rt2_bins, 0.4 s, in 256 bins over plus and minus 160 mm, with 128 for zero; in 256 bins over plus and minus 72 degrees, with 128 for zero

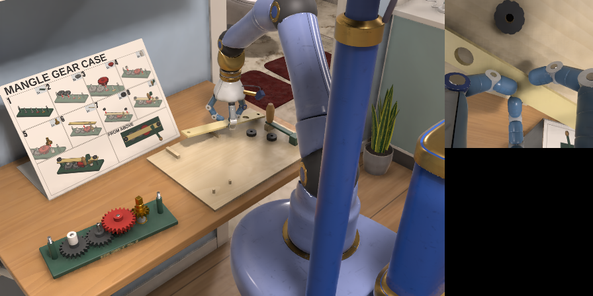R 554 -180 37, 1 6 -100, 3 100 6, 23, tips 0 -11 127, 23 8 131, -21 6 132. Base. Camera -393 658 843, 62 -53 -58, -66 -75 -1

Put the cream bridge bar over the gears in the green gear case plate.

0 125 139 150 133 128 128 241 128 128 128 128 128 128 128 128 128 128 128 128
